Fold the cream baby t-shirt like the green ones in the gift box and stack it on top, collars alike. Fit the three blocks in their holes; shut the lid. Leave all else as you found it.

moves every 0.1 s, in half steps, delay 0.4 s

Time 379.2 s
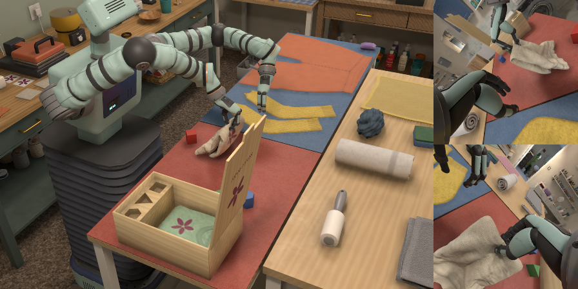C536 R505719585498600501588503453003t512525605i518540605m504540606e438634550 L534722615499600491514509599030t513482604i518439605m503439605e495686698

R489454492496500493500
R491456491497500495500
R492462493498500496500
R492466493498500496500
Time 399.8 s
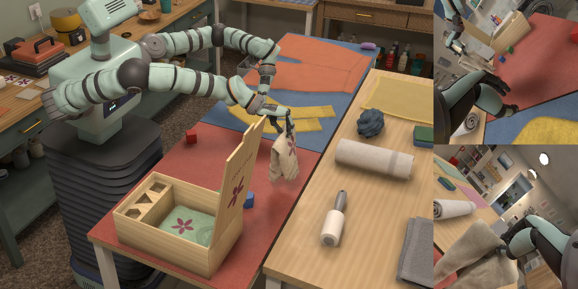C536 R548699536540591486586458470002t512525605i518539605m504540606e441646530 L534722615499600491514509599030t513482604i518439605m503439605e495686698

R460536519503500510500
R455530521504500512500
R451524523504500512500
R449520524505500513500e494486501
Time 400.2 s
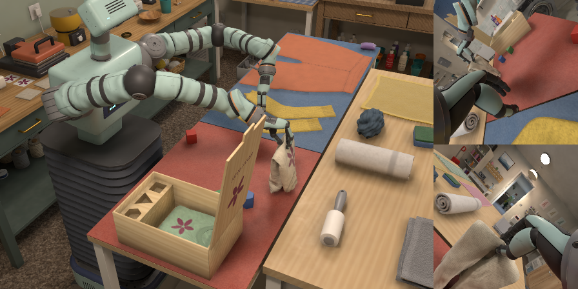C536 R545711539538592487586460470002t512525605i518539605m504540606e442649530 L534722615499600491514509599030t513482604i518439605m503439605e495686698

R449520524505500513500e496486505
R453518522504500512500e497490504
R455520521503500510500e496492502
R455522521503500510500e499496503
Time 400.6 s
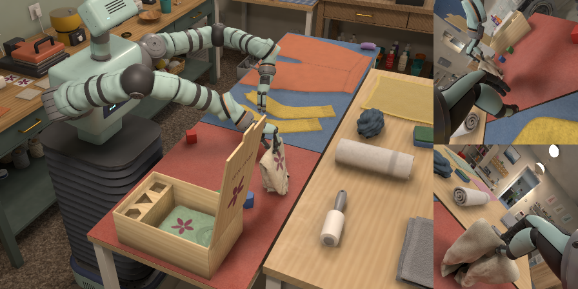C536 R535717544530595490590468469002t512525605i518539605m504540606e440646529 L534722615499600491514509599030t513482604i518439605m503439605e495686698

R457518520503500510500e498496501
R458518520504500507500e498496501
R458518520504498507500 L497496499
R461516520502498508500
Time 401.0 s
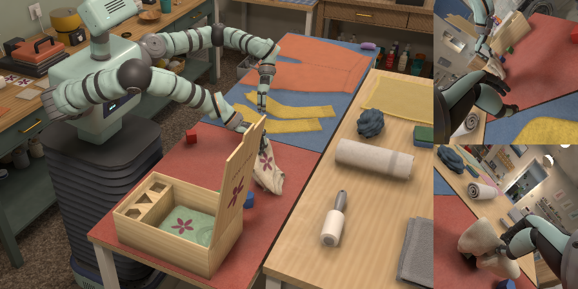C536 R525722549523597492592476468002t512525605i518539605m504540606e439643530 L534722615499600491514509599030t513482604i518439605m503439605e495686698

R461516520502500508500
R462516518504500507500
R464514517503500505500
R464512517
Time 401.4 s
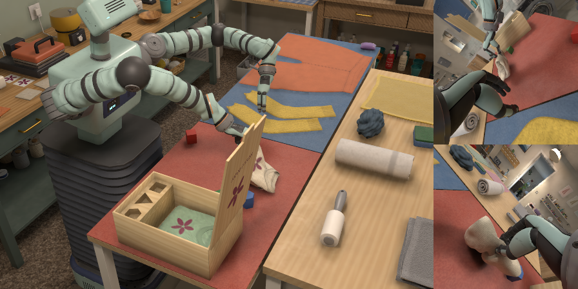C536 R516727554517598494593482468002t512525605i518539605m504540606e438642530 L534722615499600491514509599030t513482604i518439605m503439605e495686698

R464512517
R467512515e503498510
R469510514
R470508516
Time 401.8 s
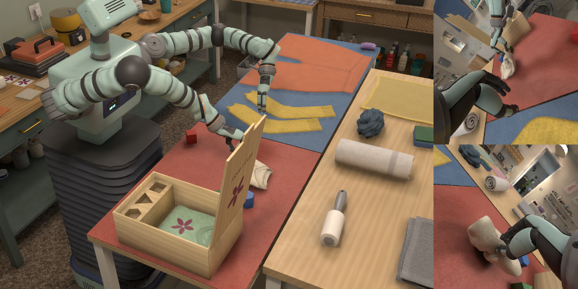C536 R509731558514599495594486468002t512525605i518539605m504540606e438641530 L534722615499600491514509599030t513482604i518439605m503439605e495686698

R472508515
R472508512
R474508511
R476506510
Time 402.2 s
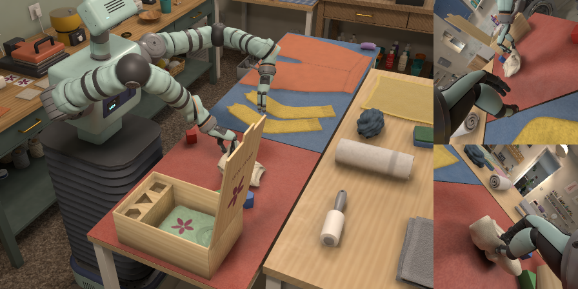C536 R502734561514599495594485468002t512525605i518539605m504540606e438641532 L534722615499600491514509599030t513482604i518439605m503439605e495686698

R480506508
R487502505
hold
hold
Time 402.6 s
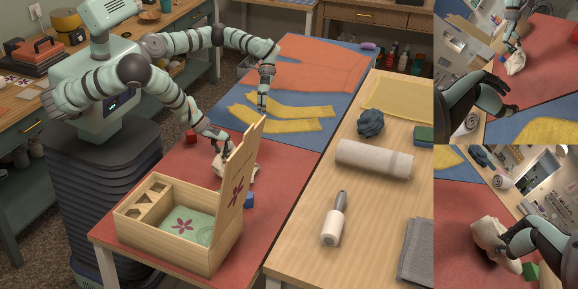C536 R497736564514599496594486468002t512525605i518539605m504540606e439641533 L534722615499600491514509599030t513482604i518439605m503439605e495686698

hold
hold
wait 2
R496498500
R487504505499500498500
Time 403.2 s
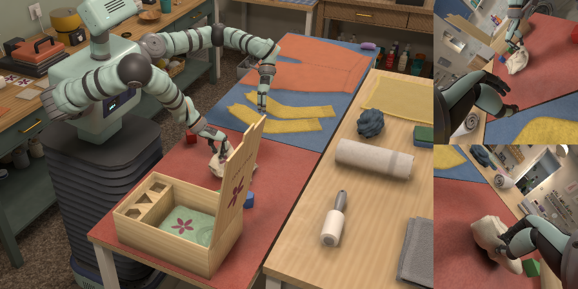C536 R496736565514599496594486468002t512525605i518539605m504540606e439641533 L534722615499600491514509599030t513482604i518439605m503439605e495686698

R478508509497498495500e507516496
R471512513498498492500e510530485
R464516517497498490500e513536482
R462518518497498490500e515540485
R464520517497496490500e516546487
R469518514497496490500e514544493
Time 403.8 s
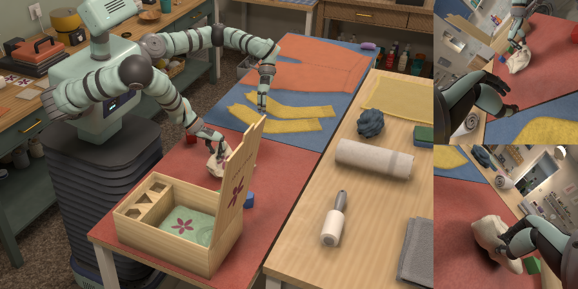C536 R492739567517598494593482469002t512525605i518539605m504540606e440644532 L534722615499600491514509599030t513482604i518439605m503439605e495686698

R474512511497498490500e512536498
R483506507
hold
hold
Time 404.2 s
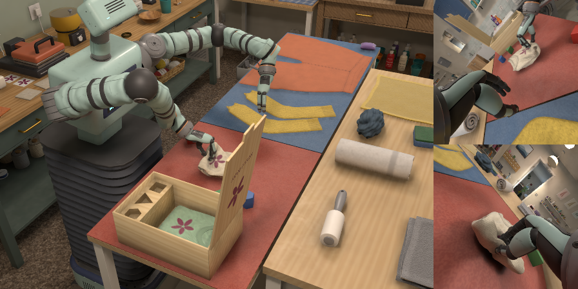C536 R485743570524597493592474471002t512525605i518539605m504540606e444653530 L534722615499600491514509599030t513482604i518439605m503439605e495686698

hold
hold
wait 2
Rt503524491i498487494m500493496
Rt502511497i500502500m499505499
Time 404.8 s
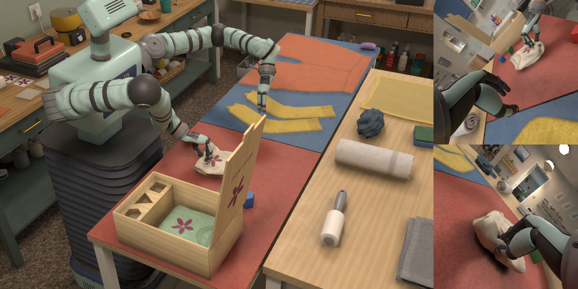C536 R484744571526596492592472472002t512525605i518539605m504540606e444655530 L534722615499600491514509599030t513482604i518439605m503439605e495686698

Rt501496500i500518501m499518500
Rt501490500i500523501m500520500
Rt501487500i499523499m501517499
Rt501490500m501511499
Rt500496500i500505500
hold
Rt500501500
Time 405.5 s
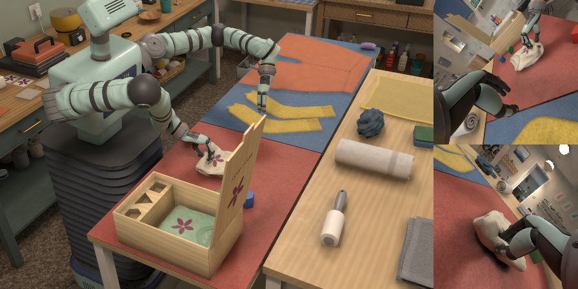C536 R484744571527596492592472472022t512521605i518555606m503556606e444655530 L534722615499600491514509599030t513482604i518439605m503439605e495686698

Ri500499500
hold
hold
hold
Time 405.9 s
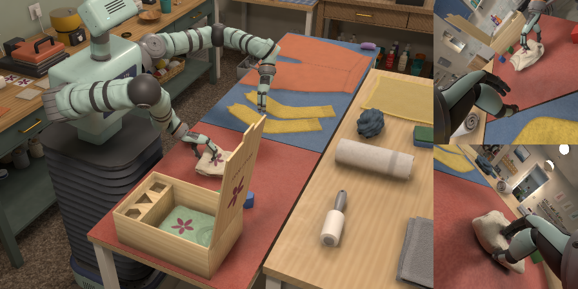C536 R484744571526596492592472472036t513515604i518564606m504564605e444655530 L534722615499600491514509599030t513482604i518439605m503439605e495686698

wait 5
R491496505502498504500e498504492
R484496508502496508500e496506484
R479494511503494510500e495510482
R475494513504492512500e493506479
R472490515505492513500e492494484
R473486517504492516500e492488493
R478482514504492516500e490482489
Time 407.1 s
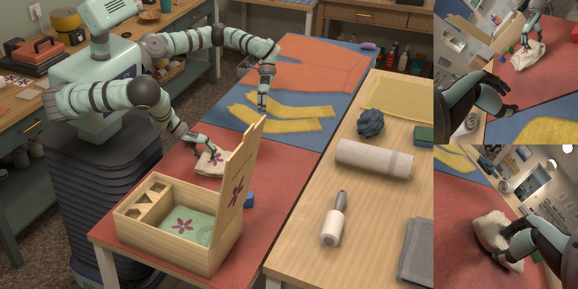C536 R482744572523597493593476473036t513515604i518564606m504564605e444656527 L534722615499600491514509599030t513482604i518439605m503439605e495686698

R483478507504492516500
R489470501503492514500
R495468494502494512500
R494466489503494510500
